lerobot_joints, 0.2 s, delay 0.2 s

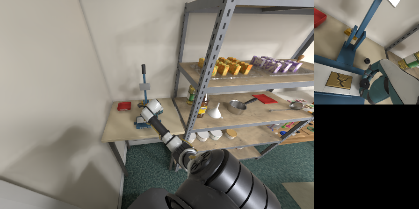R joints 19 25 90 -4 -86 51, 494 -468 59, -1 1 -100, 57 -82 -1, 21, tips 17 27 124, 24 63 125, 7 65 125, -10 41 61, -21 40 55. Torso joints 393. Base. Head -44 38. Camera 61 -64 658, 56 -54 -63, -69 -72 1
{"j1.pos": 18.9, "j2.pos": 25.3, "j3.pos": 89.8, "j4.pos": -4.2, "j5.pos": -85.6, "j6.pos": 51.2, "grip.pos": 22, "thumb_x.pos": 16.9, "thumb_y.pos": 27.4, "thumb_z.pos": 123.8, "index_x.pos": 24.2, "index_y.pos": 62.8, "index_z.pos": 125.1, "middle_x.pos": 6.6, "middle_y.pos": 64.5, "middle_z.pos": 124.8, "ring_x.pos": -9.7, "ring_y.pos": 40.7, "ring_z.pos": 60.8, "little_x.pos": -20.8, "little_y.pos": 40.1, "little_z.pos": 54.6, "t1.pos": 393.3, "forward.pos": 0.0, "left.pos": 0.0, "turn_left.pos": 0.0, "pan.pos": -43.8, "tilt.pos": 38.0}

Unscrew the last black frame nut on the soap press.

{"j1.pos": 11.1, "j2.pos": 43.1, "j3.pos": 94.2, "j4.pos": 39.7, "j5.pos": -66.8, "j6.pos": 7.1, "grip.pos": 7, "thumb_x.pos": 14.4, "thumb_y.pos": 41.0, "thumb_z.pos": 120.4, "index_x.pos": 22.8, "index_y.pos": 54.6, "index_z.pos": 122.5, "middle_x.pos": 6.3, "middle_y.pos": 56.9, "middle_z.pos": 122.1, "ring_x.pos": -9.7, "ring_y.pos": 41.2, "ring_z.pos": 57.3, "little_x.pos": -21.1, "little_y.pos": 41.0, "little_z.pos": 51.5, "t1.pos": 393.4, "forward.pos": 0.1, "left.pos": -0.1, "turn_left.pos": 0.0, "pan.pos": -43.7, "tilt.pos": 38.0}
